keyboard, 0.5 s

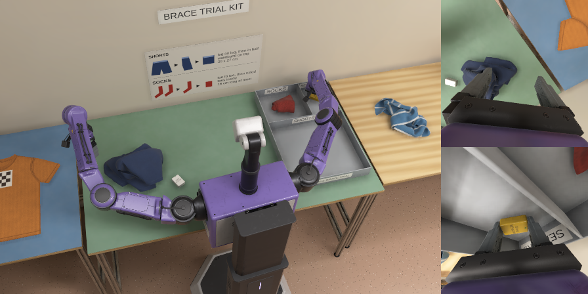R 509 1746 1645, 17 93 33, -89 0 46, 53. L -541 1548 1151, 0 100 0, -80 0 60, 92. Base. Camera 1770, 1 80 60, 100 -1 0

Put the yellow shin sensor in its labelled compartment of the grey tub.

R> d1 r1 z13
